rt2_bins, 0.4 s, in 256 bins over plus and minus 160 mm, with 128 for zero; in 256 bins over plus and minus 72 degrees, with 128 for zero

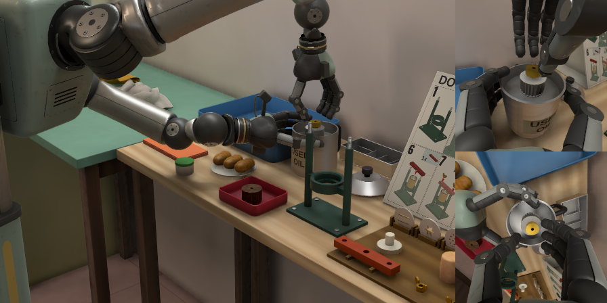R 552 -407 999, 7 -3 -100, 86 -50 7, 34, tips 0 -26 145, 23 25 147, 0 26 147, -23 24 147. L 550 -394 944, 71 -69 -13, -70 -71 -1, 100, tips 0 62 144, 23 -44 147, 0 -56 146, -23 -55 146. Base. Camera -899 -1193 1584, 75 54 -38, 57 -82 -2

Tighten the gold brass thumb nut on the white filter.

0 128 128 129 128 128 128 186 128 128 128 128 128 128 128 128 128 128 128 128 128 128 128 128 128 131 43 128 141 127 128 127 128 128 116 127 128 118 127 128 128 128
